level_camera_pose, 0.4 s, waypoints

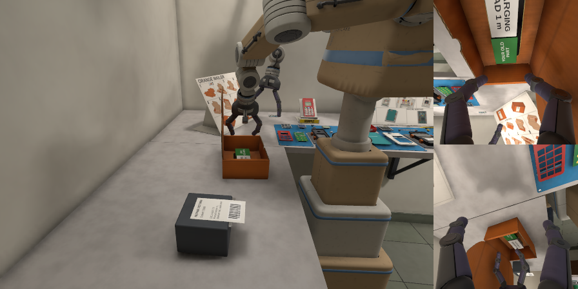R 201 265 1041, -22 95 -20, 83 7 -56, 126, tips 0 -74 146, 0 74 147. L 97 304 863, 2 91 41, -100 -1 6, 63, tips 0 41 146, 0 -39 146. Base. Camera 412, 0 38 93, 100 1 0
R550566510478595480583507444126t500500500i500500500 L524576466502591541400499506063t500500500i500500500 B500500500

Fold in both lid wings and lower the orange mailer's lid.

R544563507478595476595515473101t500516500i500483500 L528566456501591541411482542051t500493500i500507500 B499501500
